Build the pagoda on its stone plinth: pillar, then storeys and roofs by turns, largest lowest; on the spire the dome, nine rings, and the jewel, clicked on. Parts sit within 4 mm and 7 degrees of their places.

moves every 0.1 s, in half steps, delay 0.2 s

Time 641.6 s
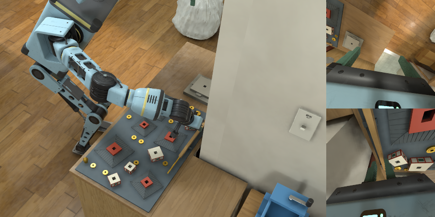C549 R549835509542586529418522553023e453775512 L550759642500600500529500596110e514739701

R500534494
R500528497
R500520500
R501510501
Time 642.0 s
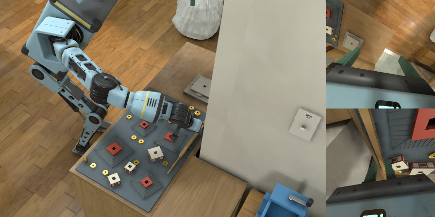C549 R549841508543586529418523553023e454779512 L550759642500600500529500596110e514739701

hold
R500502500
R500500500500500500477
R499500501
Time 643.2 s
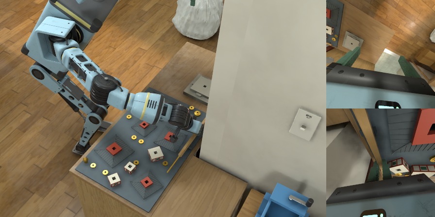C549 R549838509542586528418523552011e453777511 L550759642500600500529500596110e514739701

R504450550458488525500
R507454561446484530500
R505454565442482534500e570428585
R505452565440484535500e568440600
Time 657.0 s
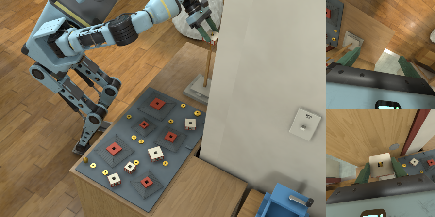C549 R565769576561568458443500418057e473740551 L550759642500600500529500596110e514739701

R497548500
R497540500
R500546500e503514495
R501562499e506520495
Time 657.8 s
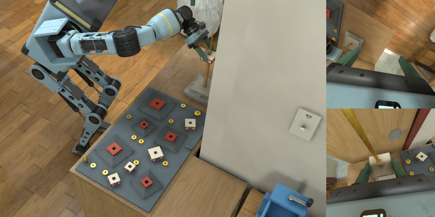C549 R564798576560568459443500418057e476751547 L550759642500600500529500596110e514739701

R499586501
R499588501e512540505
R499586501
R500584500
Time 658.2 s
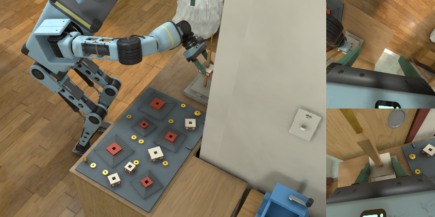C549 R564818576560568459443500418057e479761547 L550759642500600500529500596110e514739701

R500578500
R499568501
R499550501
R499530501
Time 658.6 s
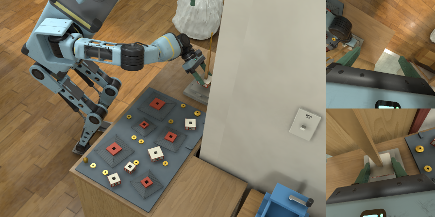C549 R564832576560568459443500418057e480770548 L550759642500600500529500596110e514739701

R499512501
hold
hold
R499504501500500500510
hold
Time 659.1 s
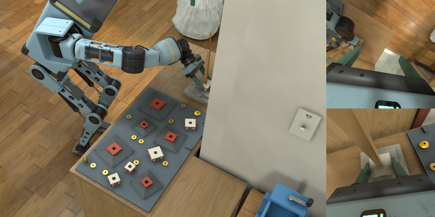C549 R564836576560568458443500418057e481772549 L550759642500600500529500596110e514739701

hold
hold
hold
hold
R490490507
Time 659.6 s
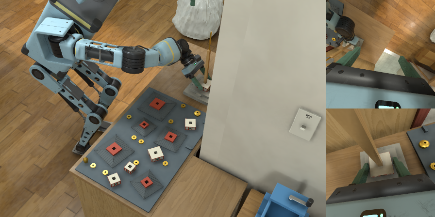C549 R564837576560568458443500418067e481773549 L550759642500600500529500596110e514739701

R479480513e497478497
R465470518
R451464517
R435474494
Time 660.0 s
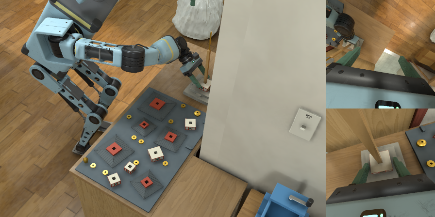C549 R558832579560568458443500418067e480769548 L550759643500600500529500596110e514739701

R425484465
R414492443501498501500e453474424 Le500502500
R405492432e442474418
R400494431e434482414
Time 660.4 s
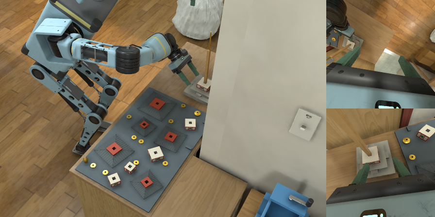C549 R541828571561568459444500417067e473763535 L550759642500600500529500596110e514739701

R399494432500500500497e429486421
R400494431
R402498432499498501500
R418506442
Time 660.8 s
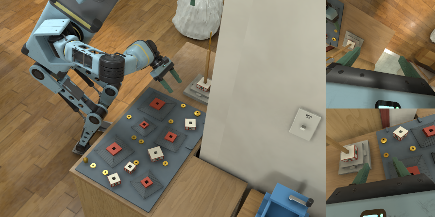C549 R519827557561569460445501417064e458760517 L550759643500600500529500596110e514739700

R439520456e444510459
R463526474
R484522488
R495518497
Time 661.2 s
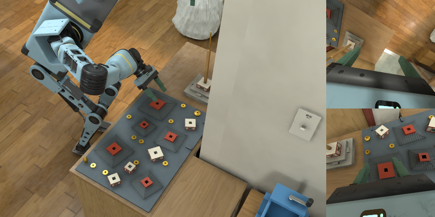C549 R507830549561568460445501416064e445762508 L550759642500600500529500596110e514739701

R500508500
R500504500
hold
hold
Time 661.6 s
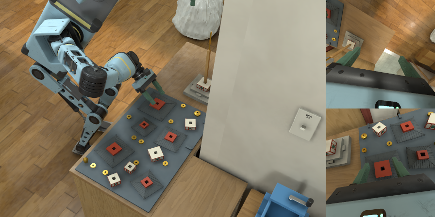C549 R507833549561569460445500417064e445764507 L550759643500600500529500596110e514739701

hold
R500516500501500501500
R500532503
R500538503
R500536500e511514503
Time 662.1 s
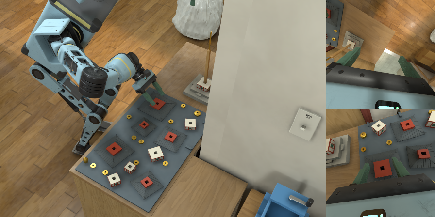C549 R507837549560569461445501417064e446766507 L550759642500600500529500596110e514739701

R500526500
R500512500
R500506500
hold
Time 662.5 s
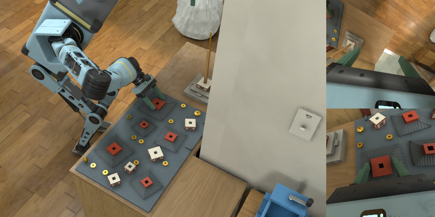C549 R507841549560569460445501417064e448768508 L550759642500600500529500596110e514739700

hold
R500498500500500500480
hold
hold
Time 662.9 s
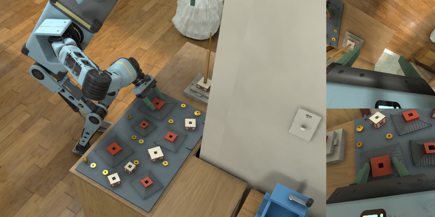C549 R507842549560569460445501417054e448769508 L550759642500600500529500596110e514739700

hold
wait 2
R500484500
R503462503
R512434513e498458504
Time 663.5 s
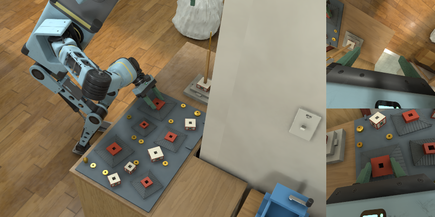C549 R507841549560569460445500417054e448768508 L550759642500600500529500596110e514739700

R524412527e512446519
R537398542e524436532
R545396551e532438544
R552388555500502500500e534436550
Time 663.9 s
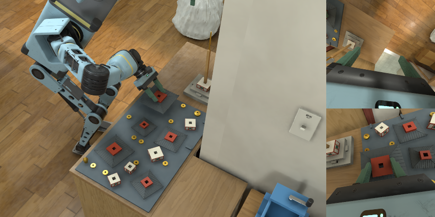C549 R511823555560569460445500417054e449757512 L550759643500600501529500596110e514739701

R552390555e531442550
R549390555e527444554
R549392555e522444555
R549392555
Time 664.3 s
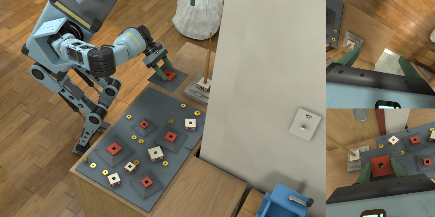C549 R522802565560569460444500417054e456744523 L550759642500600500529500596110e514739701

R551390554
R551392554499502499500e532478560
R549392555
R547400552
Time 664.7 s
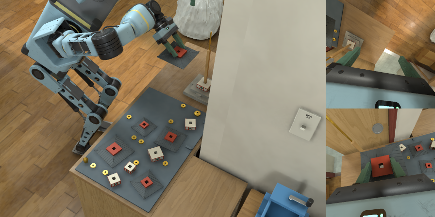C549 R534775578560569459444500417054e462735536 L550759642500600501529500596110e514739700

R543406548
R532430536
R523454522
R512474511
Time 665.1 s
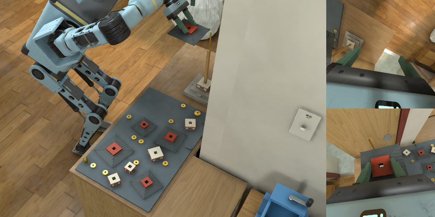C549 R542757588560568459443500418054e466730550 L550759643500600500529500596110e514739700

R507486505
R503492503
R501496501
hold
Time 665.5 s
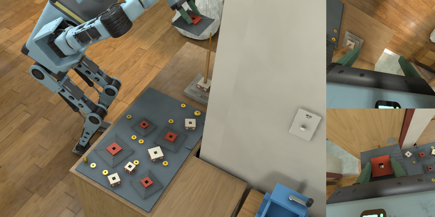C549 R545751590561568459444500417054e466728554 L550759642500600500529500596110e514739700

hold
R513500491
R528500480
R547502466
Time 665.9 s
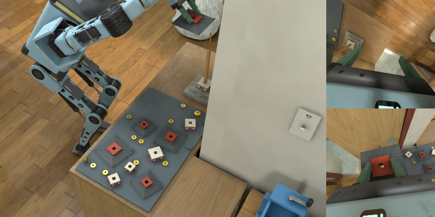C549 R547751589560568459443500418054e467729554 L550759643500600500529500596110e514739700

R560502457
R563502454
R558504456
R537516472
